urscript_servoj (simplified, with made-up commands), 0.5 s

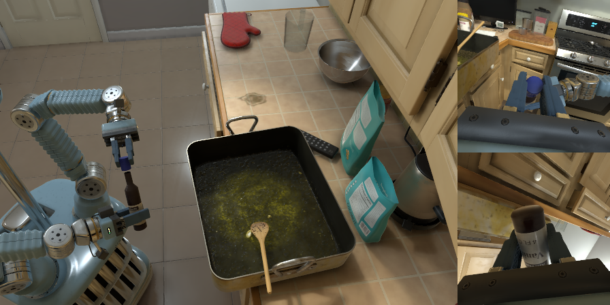R joints -48 -4 -14 119 77 16 -132, 445 57 925, 54 82 -19, -76 37 -54, 40. L joints 41 -35 27 108 75 69 102, 377 115 1059, 64 -76 -12, -77 -64 0, 25. Torso joints 243. Camera 902 -344 1820, -27 60 -75, 91 42 0
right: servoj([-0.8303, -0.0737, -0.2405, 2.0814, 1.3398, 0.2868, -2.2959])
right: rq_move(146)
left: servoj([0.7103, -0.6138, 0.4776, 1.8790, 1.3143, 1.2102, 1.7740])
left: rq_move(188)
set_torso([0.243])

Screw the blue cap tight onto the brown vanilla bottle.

right: servoj([-0.8301, -0.0738, -0.2404, 2.0811, 1.3387, 0.2869, -2.2944])
right: rq_move(171)
left: servoj([0.7110, -0.6122, 0.4794, 1.8776, 1.3148, 1.2081, 1.7739])
left: rq_move(255)
